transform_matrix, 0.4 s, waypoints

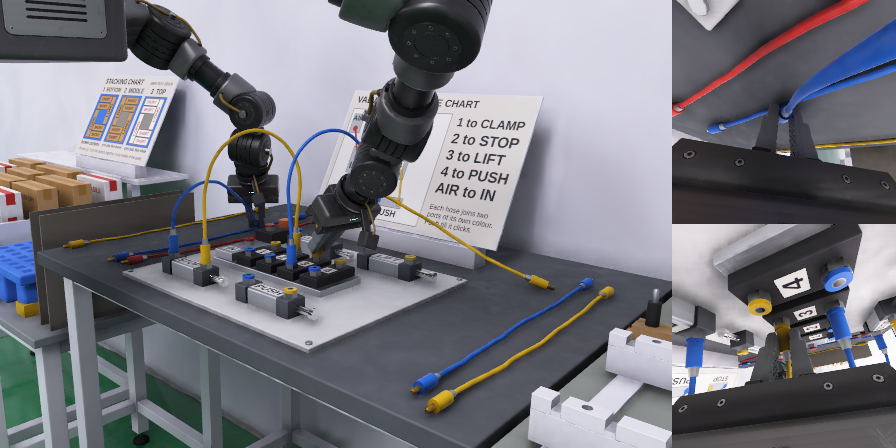R 459 -186 58, 10 68 -73, -99 15 0, 15. L 620 186 11, 34 34 -88, -71 70 -1, 14. Camera -283 -935 345, 70 67 -23, 69 -72 1
right matrix: -0.113 -0.989 0.099 0.459 -0.721 0.150 0.676 -0.186 -0.683 0.005 -0.730 0.058; gripper: 0.015
left matrix: -0.611 -0.714 0.343 0.620 -0.627 0.701 0.341 0.186 -0.484 -0.007 -0.875 0.011; gripper: 0.014

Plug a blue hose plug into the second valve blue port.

right matrix: -0.118 -0.989 0.094 0.459 -0.734 0.150 0.663 -0.187 -0.669 0.009 -0.743 0.059; gripper: 0.000
left matrix: -0.614 -0.714 0.338 0.620 -0.626 0.700 0.342 0.186 -0.481 -0.001 -0.877 0.009; gripper: 0.000
